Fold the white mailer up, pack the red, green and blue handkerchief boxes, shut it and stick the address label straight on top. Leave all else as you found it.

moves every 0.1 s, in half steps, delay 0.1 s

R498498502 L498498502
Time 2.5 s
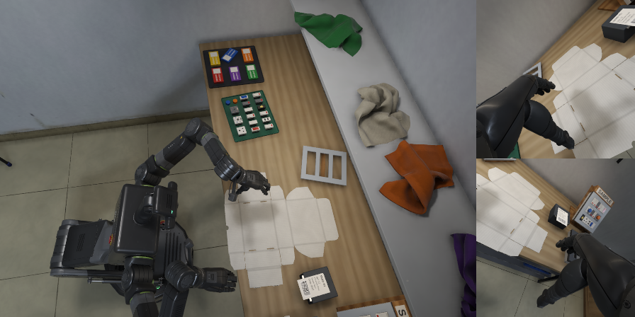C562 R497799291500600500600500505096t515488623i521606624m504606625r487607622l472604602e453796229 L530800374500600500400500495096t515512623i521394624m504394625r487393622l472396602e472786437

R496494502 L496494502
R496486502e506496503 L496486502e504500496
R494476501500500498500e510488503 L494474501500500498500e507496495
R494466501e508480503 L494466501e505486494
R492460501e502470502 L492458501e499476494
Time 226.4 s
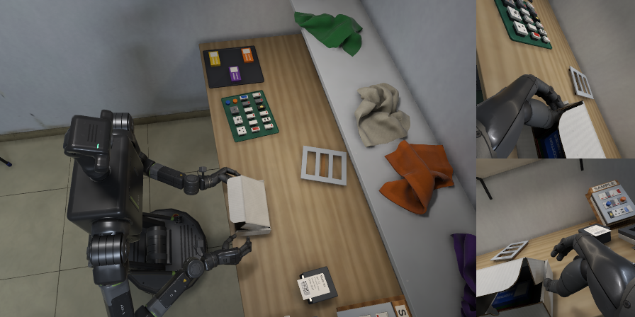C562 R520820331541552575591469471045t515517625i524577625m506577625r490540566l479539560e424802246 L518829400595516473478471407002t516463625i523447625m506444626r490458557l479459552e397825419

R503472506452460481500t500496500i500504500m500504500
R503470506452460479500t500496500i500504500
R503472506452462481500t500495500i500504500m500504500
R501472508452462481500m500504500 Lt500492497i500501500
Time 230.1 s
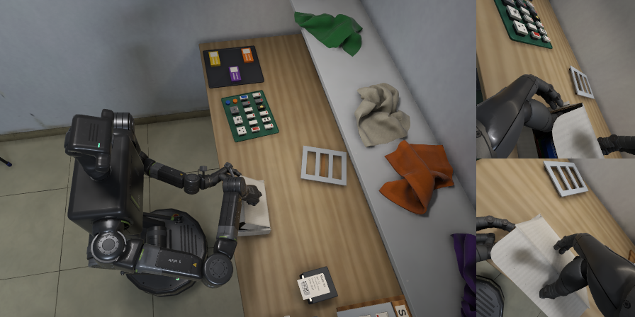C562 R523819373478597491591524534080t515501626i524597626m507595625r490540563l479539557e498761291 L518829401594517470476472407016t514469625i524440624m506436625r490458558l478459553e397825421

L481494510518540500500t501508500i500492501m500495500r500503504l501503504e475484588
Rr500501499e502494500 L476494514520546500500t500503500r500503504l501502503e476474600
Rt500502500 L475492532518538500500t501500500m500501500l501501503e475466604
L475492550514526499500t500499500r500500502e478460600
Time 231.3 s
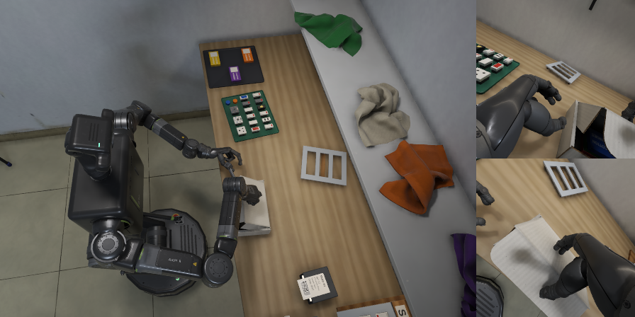C562 R523819373478597491591524534079t515500625i524595625m507594625r490542559l478540554e498760291 L514828418564548439427512433032t515476625i524430625m506430625r490459566l478461559e399802470

R498500498t500500499r500499502l501500502 L523490508554536506500
Rr500499503 L523492506554536506500t500502500i500499500m500498500
Rt500501500i500496500m500499500l500499502 L523490508556536506500
Rr500500502 L521490506556536506500t500502500i500498500m500499500
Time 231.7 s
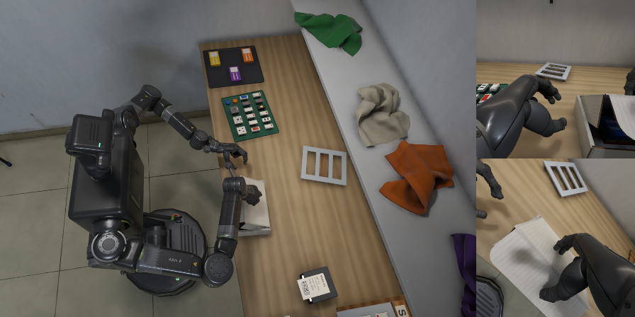C562 R523819373478597491591524534080t515499624i524595625m507594625r490541562l479540556e498760291 L519827420547571448413529461036t515478625i524428625m506428625r490459566l478461559e412788482

Rl500500502 L521490506556538506500m500499500
Rr500500502 L522492504554538506500t500502500i500498500m500498500
L524492502554538506500
L526494499552538507500t500502500i500498500m500498500e568440501
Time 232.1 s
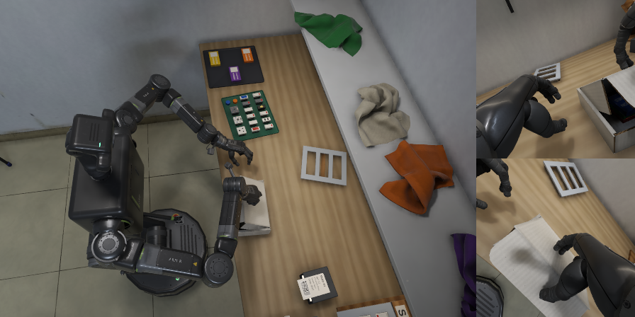C562 R523819374478597491591524534080t515499624i524594625m507593625r490541564l478540558e498760291 L523827423532590470406534500040t515480625i524426625m506426625r490459566l478461559e426774487

L533496493547542511500
L541496490541544512500t500502500i500498500m500498500
L548498485534546518500t500503500i500497500m500497500
Rl501499501 L552500479532548521500t500502500i500499500m500499500
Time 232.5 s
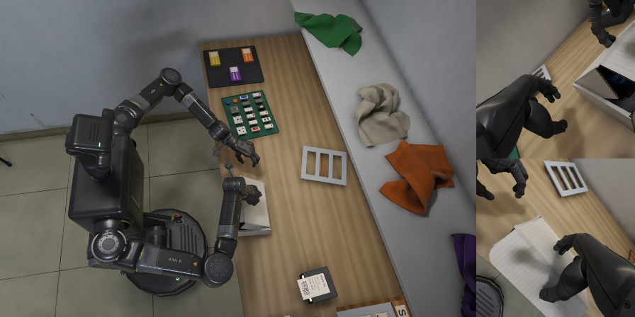C562 R523819374478597491591524534080t515499624i524594625m507593625r490541564l478540558e498760291 L529828422521597488408524531043t515482624i524424625m506424625r490459566l478461559e438764485

L557500476526546523500t500505500i500496500m500496500e598446448
L557500474520544522500e585476440
L554504463516546522500i500496500m500496500
L553506449514552518500t501503500i500496500m500497500
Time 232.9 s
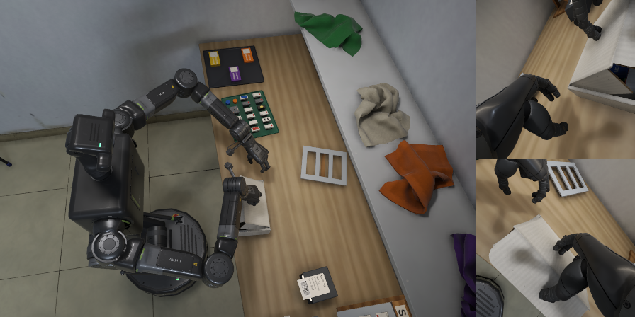C562 R523819373478597491591524534080t515499624i524594625m507593625r490541565l479539559e498760291 L541829418502600502422501563053t514487625i524420625m507419625r490459566l478461559e460754472

L551514431511556513500t501504500i500496500m500496500
L549516419506560505500t500505500i500495500m500495500
L542520406500560498500m500497500
L535524399495560489500t500506500i499495500m500495500
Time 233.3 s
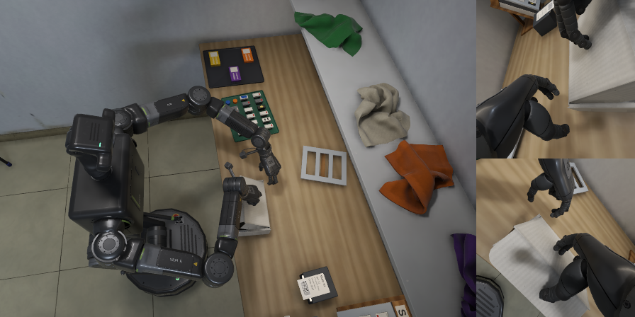C562 R523819373478597491591524534080t515499624i524594625m507593625r490541565l479539559e498760291 L550832405498600506448493585061t515491625i524415625m507415625r490459566l478461559e471760458

L524528402493552487500t500504500
L512532419493540489500t500504500i500496500m500496500
L502532442495524491500
L492534465
